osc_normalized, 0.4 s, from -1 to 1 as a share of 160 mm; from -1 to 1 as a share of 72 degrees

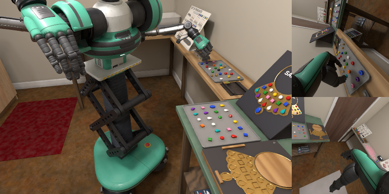R 342 -377 1155, 0 0 -100, 100 0 0, 96, tips 15 -12 123, 21 106 124, 4 106 125, -13 107 122, -28 104 102. L 258 538 872, 41 45 -79, -74 67 -1, 18, tips 15 -24 124, 15 -70 125, 6 -44 74, -10 -41 66, -21 -39 60. Base. Camera 780 -553 1334, -59 59 -55, 73 69 -4

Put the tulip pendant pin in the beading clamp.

[0.000, 0.000, 0.000, 0.000, 0.000, 0.000, -1.00, 0.000, 0.000, 0.000, 0.000, 0.000, 0.000, 0.000, 0.000, 0.000, 0.000, 0.000, 0.000, 0.000, 0.000, 0.000, 0.387, -0.255, 0.018, -0.170, 0.143, 0.001, 0.82, 0.005, -0.049, -0.009, 0.008, 0.045, -0.009, 0.002, 0.001, -0.019, 0.000, 0.001, -0.016, -0.001, 0.000, -0.013, 0.000, 0.000, 0.000]
